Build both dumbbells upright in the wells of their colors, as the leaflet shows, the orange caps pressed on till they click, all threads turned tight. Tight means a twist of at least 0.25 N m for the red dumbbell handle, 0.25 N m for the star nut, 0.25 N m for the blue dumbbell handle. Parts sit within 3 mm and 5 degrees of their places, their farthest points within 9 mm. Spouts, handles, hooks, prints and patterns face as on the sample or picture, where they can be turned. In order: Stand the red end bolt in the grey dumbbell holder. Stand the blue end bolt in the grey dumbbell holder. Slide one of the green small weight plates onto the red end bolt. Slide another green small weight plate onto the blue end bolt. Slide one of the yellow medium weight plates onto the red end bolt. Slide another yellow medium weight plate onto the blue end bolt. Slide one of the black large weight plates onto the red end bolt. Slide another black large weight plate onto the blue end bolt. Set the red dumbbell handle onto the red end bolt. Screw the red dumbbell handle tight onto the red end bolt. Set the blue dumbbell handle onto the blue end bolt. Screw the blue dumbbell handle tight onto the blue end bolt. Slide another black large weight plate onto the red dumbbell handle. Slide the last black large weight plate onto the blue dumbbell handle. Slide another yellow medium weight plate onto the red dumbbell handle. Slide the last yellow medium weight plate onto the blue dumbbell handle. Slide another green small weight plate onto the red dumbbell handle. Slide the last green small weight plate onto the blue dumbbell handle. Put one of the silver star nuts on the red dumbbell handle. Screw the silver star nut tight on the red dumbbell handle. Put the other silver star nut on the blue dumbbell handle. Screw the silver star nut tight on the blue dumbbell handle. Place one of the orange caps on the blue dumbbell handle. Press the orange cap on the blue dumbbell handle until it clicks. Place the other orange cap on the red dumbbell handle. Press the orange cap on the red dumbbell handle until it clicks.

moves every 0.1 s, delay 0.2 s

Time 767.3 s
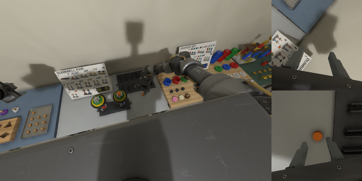C561 R520705354500600499459501591046e560592339 L321620317456571556443430544061e340551218 E486562

hold
R500500500
R499504500
R499510501
R498516501
R500520500500501500500
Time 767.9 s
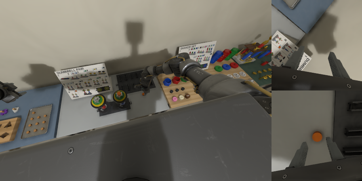C561 R519707354500600500459500591046e559593338 L321620317456571556443430544061e340551218 E486562

R500519500
R501515500
R500509500
R500504500
R500501500
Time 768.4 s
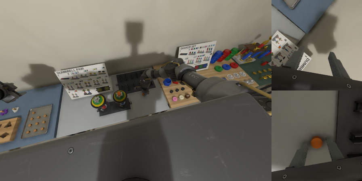C561 R519715354500600500460500592046e555598335 L321620317456571556443430544061e340551218 E486562

hold
R500500500500500500460
R500500500500500500460
R500500500500500500460
R500500500500500500467
hold
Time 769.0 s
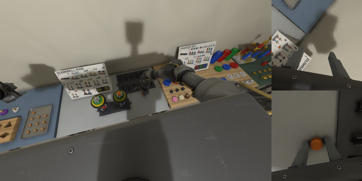C561 R519716354500600500460500592032e554599335 L321620317456571556443430544061e340551218 E486562

hold
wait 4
R501487500
R501473500
R500459501
R500452500
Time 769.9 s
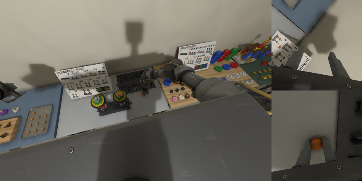C561 R519714354500600500460500592027e555598335 L321620317456571556443430544061e340551218 E486562

R500446503500503500500
R499444505499505500500
R498445508499506500500
R497445511499507500500
R496447512500507500500
